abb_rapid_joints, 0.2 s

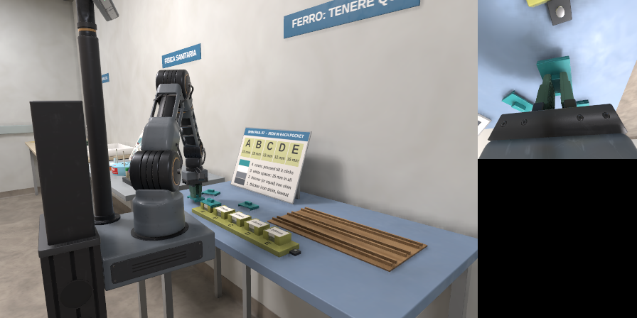R joints -53 33 109 -1 37 -38, 322 349 33, 1 0 -100, -100 -3 -1, 13. Torso joints 524. Base. Camera -182 -823 395, 52 84 -17, 85 -53 -2
MoveAbsJ [-53.3,33.0,109.4,-0.7,37.1,-38.0], vmax, fine, tool0;
g_MoveTo 12.9;
Set_torso [523.5];
Set_base [0.0,0.0,0.0];

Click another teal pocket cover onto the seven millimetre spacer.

MoveAbsJ [-51.9,26.8,111.4,0.1,41.5,-40.6], vmax, fine, tool0;
g_MoveTo 6.2;
